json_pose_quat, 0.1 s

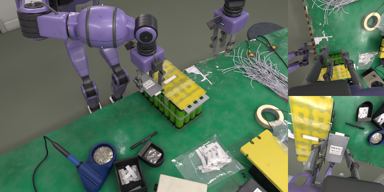R 644 64 206, 0 0 -100, 21 -98 0, 61. L 657 382 248, 0 0 -100, 98 21 0, 34. Camera 1231 -202 954, -57 24 -79, 44 90 -5
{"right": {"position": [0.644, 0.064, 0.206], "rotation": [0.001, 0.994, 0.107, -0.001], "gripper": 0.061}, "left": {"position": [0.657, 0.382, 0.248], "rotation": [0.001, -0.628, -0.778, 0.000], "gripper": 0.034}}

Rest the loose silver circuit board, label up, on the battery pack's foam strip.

{"right": {"position": [0.642, 0.071, 0.206], "gripper": 0.057}, "left": {"position": [0.657, 0.382, 0.249], "rotation": [0.001, -0.628, -0.778, -0.001]}}
